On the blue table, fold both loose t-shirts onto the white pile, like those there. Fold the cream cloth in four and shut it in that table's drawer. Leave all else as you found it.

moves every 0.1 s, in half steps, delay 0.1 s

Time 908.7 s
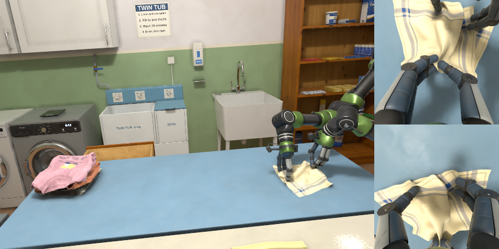C518 R599650511500600501506499600071t500456646i512544647m488543646e682598557 L629639508468594491480503598000t500511646i512495648m488495646e727621478

R502502500
hold
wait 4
R504500502t500491500i500509499m500508500
R504500504t500481500i500520499m500517500
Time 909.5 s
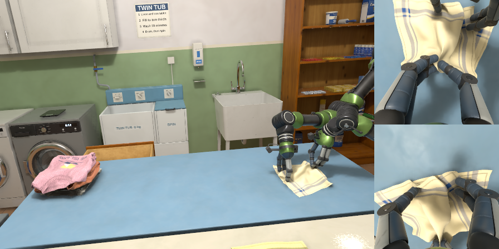C518 R599650511500600501506499600071t500456646i512544647m488544646e682598557 L629639508468594491480503598000t500511646i512495648m488495646e727621478

R503502506t500471498i500531497m500524500
R503502508t500467495i500531497m500523500
R503502508t500474495i500515500
R503502510t500485496i500503501m500508500
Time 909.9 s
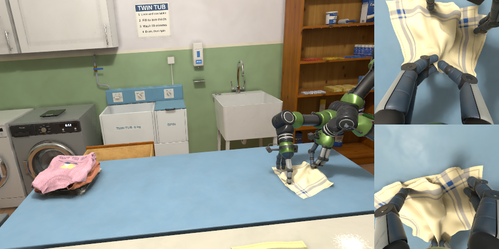C518 R600651512500600501506499600126t500424644i512577645m488569647e683599558 L629639508468594491480503598000t500511646i512495648m488495646e727621478

R501500510t500500501i500495502
R501500510t500508504m500501500
R503500510t500509504
R503502508t500507503
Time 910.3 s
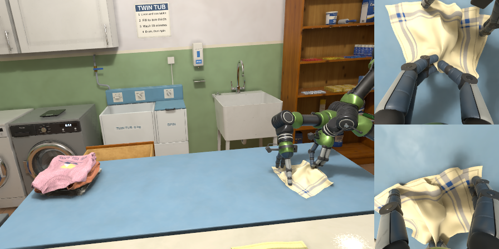C518 R599651514500600501506499600126t500419644i512574646m488574647e683599559 L629639508468594491480503598000t500511646i512495648m488495646e727621478

R503502510t500506502
R503502510
R503502510t500505502
R503502510
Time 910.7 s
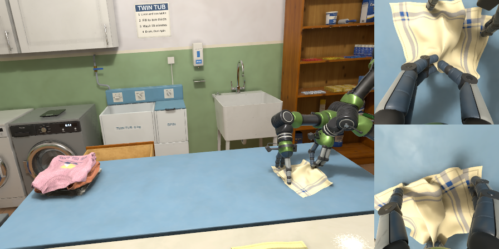C518 R600651515499600500506500600126t500423645i512574646m488574647e683600559 L629639508468594491480503598000t500511646i512495648m488495646e727621478

R503502510t500504502
R503502510t500505502
R503502510
R503502510
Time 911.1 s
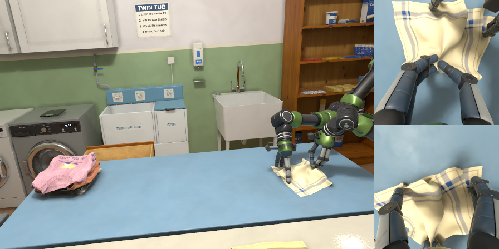C518 R600651516500600500506500600126t500424645i512574646m488574647e683600560 L629639508468594491480503598000t500511646i512495648m488495646e727621478

R503502510t500504501
R505502511
R505502511
R503502510
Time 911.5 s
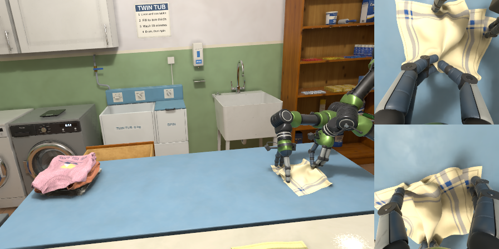C518 R600651518500600500506500600126t500426646i512574646m488574647e684601561 L629639508468594491480503598000t500511646i512495648m488495646e727621478

R503502508t500502501
hold
R504502504
Rt500502501
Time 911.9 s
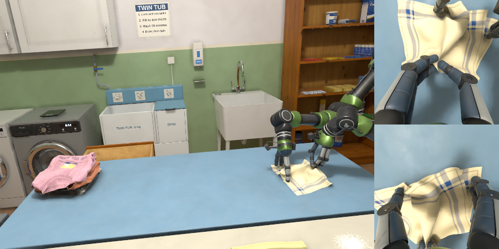C518 R600651519500600500506500600126t500425645i512574646m488574647e684601561 L629639509468594491480503598000t500511646i512495648m488495646e727621478

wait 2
R502494500
R502488500504498500500
R502480500
R502476498t500500501
